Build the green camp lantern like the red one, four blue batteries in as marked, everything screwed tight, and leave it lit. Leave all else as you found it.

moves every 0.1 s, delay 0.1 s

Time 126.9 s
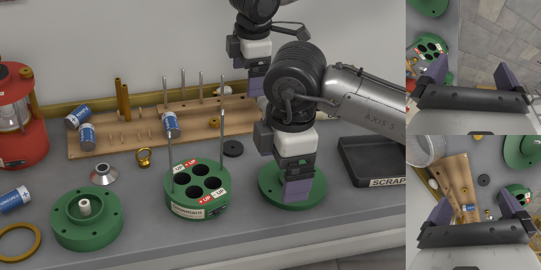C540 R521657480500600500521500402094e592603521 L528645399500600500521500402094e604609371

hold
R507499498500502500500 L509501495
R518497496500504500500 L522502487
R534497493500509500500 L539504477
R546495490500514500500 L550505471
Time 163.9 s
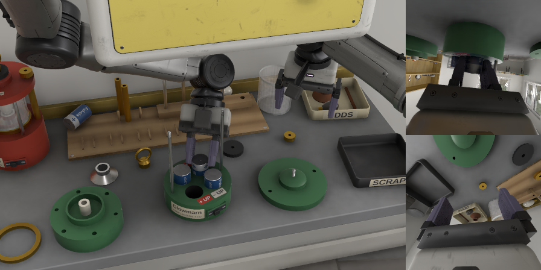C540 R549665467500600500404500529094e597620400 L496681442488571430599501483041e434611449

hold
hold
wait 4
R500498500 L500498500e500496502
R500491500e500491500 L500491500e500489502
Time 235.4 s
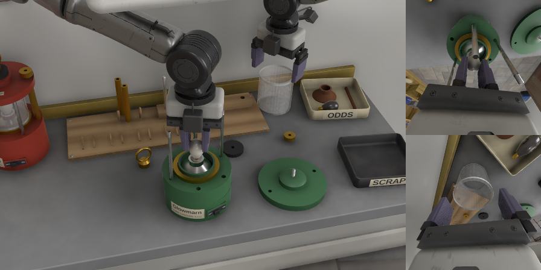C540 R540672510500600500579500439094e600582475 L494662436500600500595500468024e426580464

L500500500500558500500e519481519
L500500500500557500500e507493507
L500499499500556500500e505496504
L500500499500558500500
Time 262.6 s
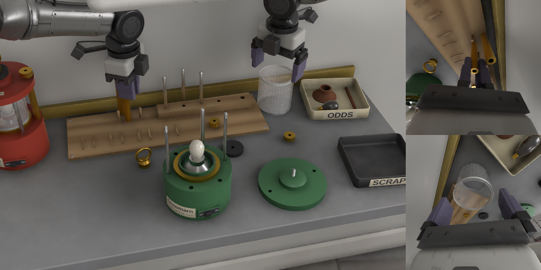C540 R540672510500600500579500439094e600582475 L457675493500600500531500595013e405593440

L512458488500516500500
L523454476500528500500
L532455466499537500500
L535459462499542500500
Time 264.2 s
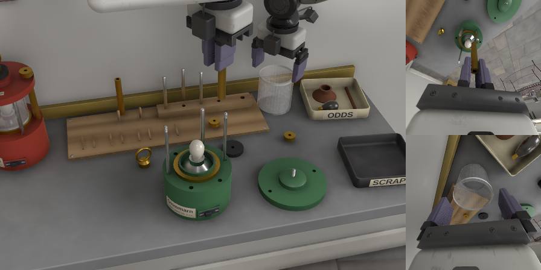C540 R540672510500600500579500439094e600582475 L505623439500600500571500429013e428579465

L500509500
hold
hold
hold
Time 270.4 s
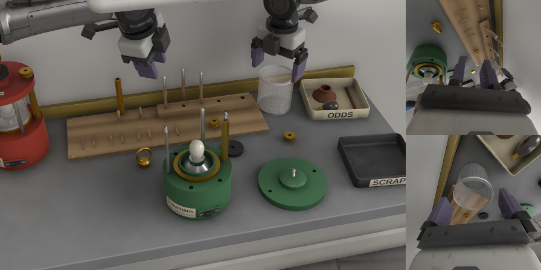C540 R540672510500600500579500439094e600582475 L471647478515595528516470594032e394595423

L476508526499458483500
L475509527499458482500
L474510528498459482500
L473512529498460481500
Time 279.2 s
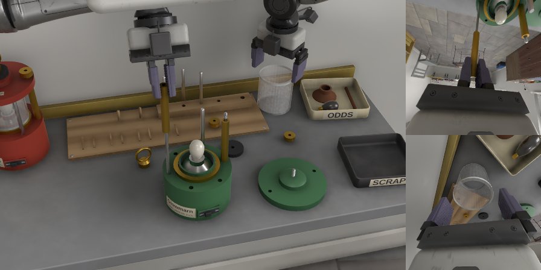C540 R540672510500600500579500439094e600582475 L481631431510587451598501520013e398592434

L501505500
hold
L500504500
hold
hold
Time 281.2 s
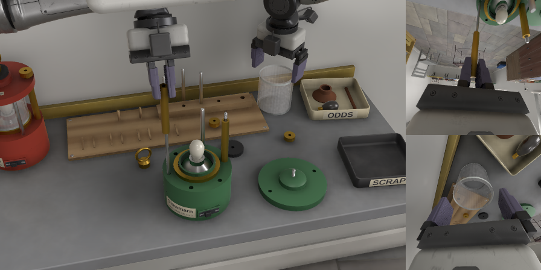C540 R540672510500600500579500439094e600582475 L481631431510587451598501520013e397592434

L500503502
L500505502
L500504501
L500504501
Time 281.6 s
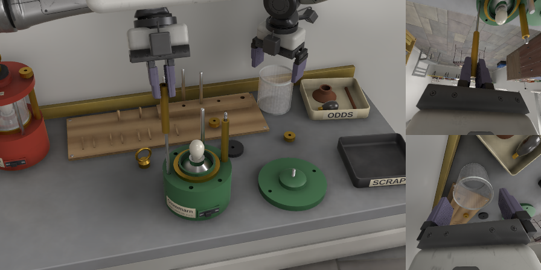C540 R540672510500600500579500439094e600582475 L481631431510586450598501520013e398592434

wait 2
L501501500
L501498500501500500500
L502498499
hold
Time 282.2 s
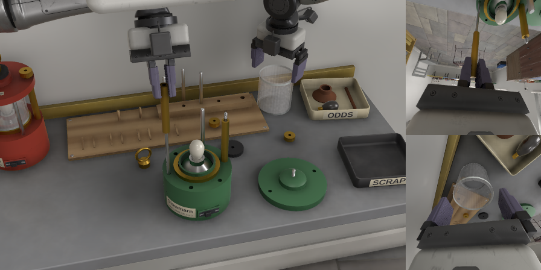C540 R540672510500600500579500439094e600582475 L481631431509586450598501520013e398592434

L501503499
L501505500
L501504500
hold
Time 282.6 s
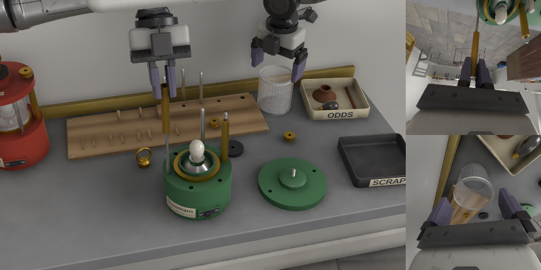C540 R540672510500600500579500439094e600582475 L482631431509586450598501520013e398592434

hold
L500501499
L499498499
L498498499
L497499500
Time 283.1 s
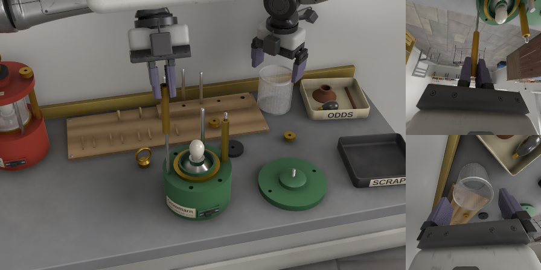C540 R540672510500600500579500439094e600582475 L481631431510586450598501520013e397592434

L498503500
L499505500
L499504500
hold
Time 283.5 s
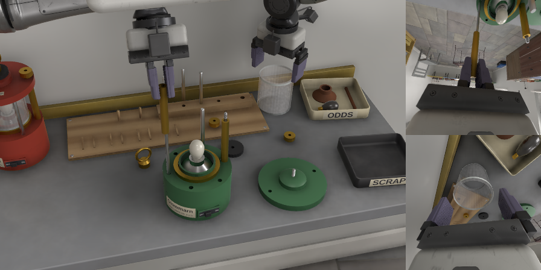C540 R540672510500600500579500439094e600582475 L481631431510586450598500520013e397592434

L499504500500500501500
hold
hold
L500501500
L500499501
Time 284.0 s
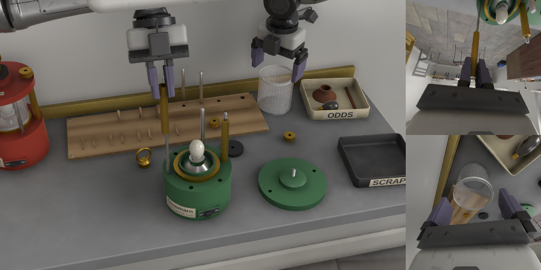C540 R540672510500600500579500439094e600582475 L481631431510586450598500520013e397592434

L500498502
L500499503
L500502503
L499505502
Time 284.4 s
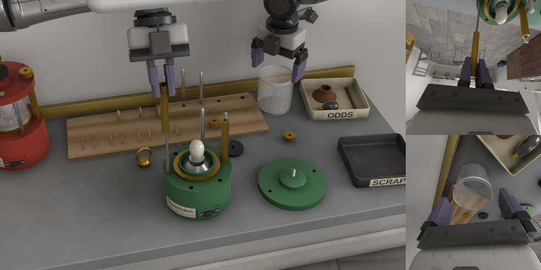C540 R540672510500600500579500439094e600582475 L481631432510586449598501520013e398592434

hold
L500504501
hold
hold
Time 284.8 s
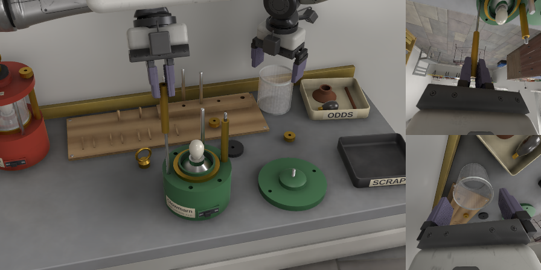C540 R540672510500600500579500439094e600582475 L481631432510585449598501520013e398592435

L500502501501500500500
L500500501500500500500
L500499500
hold
hold
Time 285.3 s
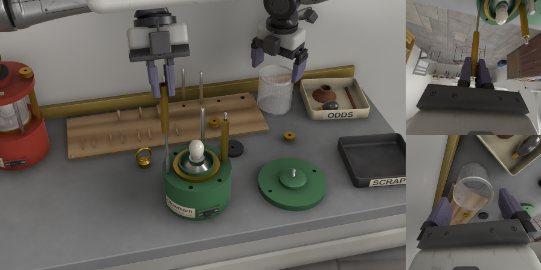C540 R540672510500600500579500439094e600582475 L481631432510585449598501520013e398592435

hold
hold
L500502500
L500503500
L500503500
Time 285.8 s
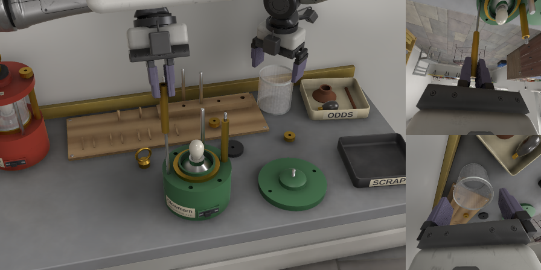C540 R540672510500600500579500439094e600582475 L481631432510585448598501520013e398592435

hold
L500503500
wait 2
L500502500
L501502500
L501502499
L500502498
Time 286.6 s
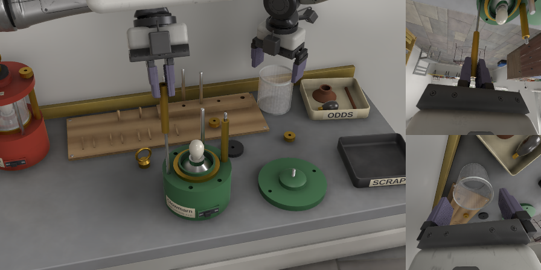C540 R540672510500600500579500439094e600582475 L481631432509585448598501520013e398592435

L499503499
hold
L499502499
L499502500
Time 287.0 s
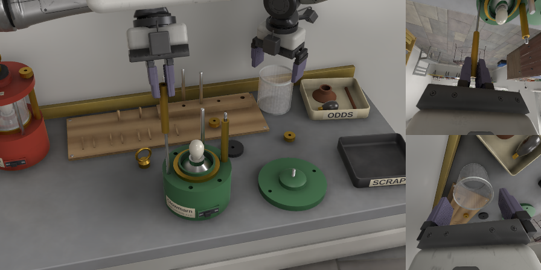C540 R540672510500600500579500439094e600582475 L481631432510585449598500520013e397592434

L499503501
hold
L500502501
hold
L500501501
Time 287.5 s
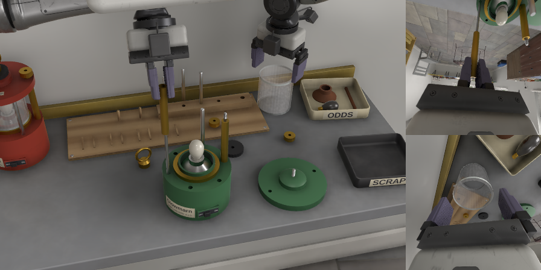C540 R540672510500600500579500439094e600582475 L481632432510585448598501520013e397592434

L500502500500500499500
L500502500
L500502500
L500503500
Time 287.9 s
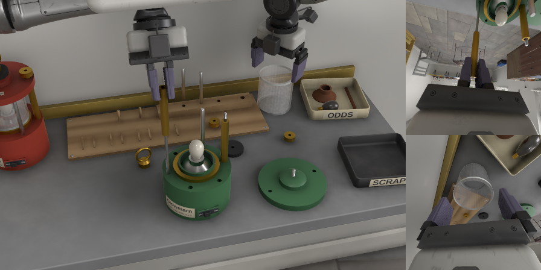C540 R540672510500600500579500439094e600582475 L481633432510585448598500520013e397592434

L500503500
L500503500
L500503500
L500503500
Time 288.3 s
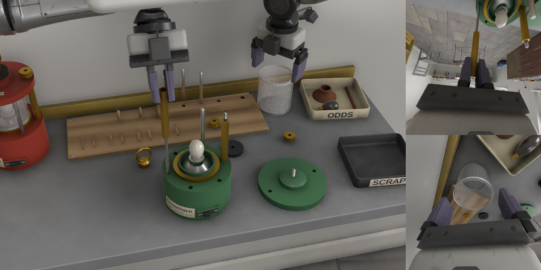C540 R540672510500600500579500439094e600582475 L481634432510585448598500520013e397592434

L500502500
L500502500
L500502500
L500503501
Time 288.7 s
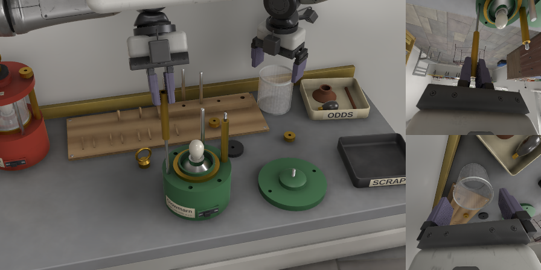C540 R540672510500600500579500439094e600582475 L481635432510585448598500520013e397592433

L500503501
L500503500
L500502500500500500500
L500502500
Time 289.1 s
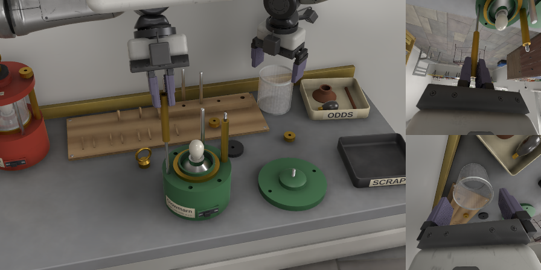C540 R540672510500600500579500439094e600582475 L481636432510585448598500520013e398593433

L500503500
L500503500
L500503500
L500502500
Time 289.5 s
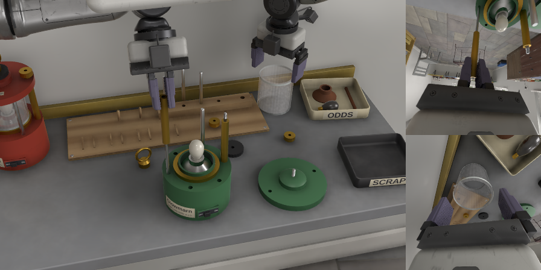C540 R540672510500600500579500439094e600582475 L481637432510585448598500520013e398593433

L500502501
L500503501
L500503501
L500503500
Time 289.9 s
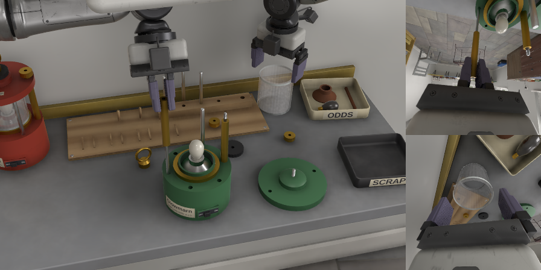C540 R540672510500600500579500439094e600582475 L481639432510585448598500520013e398593433

L500503500
hold
L500502500499500500500
L500503500
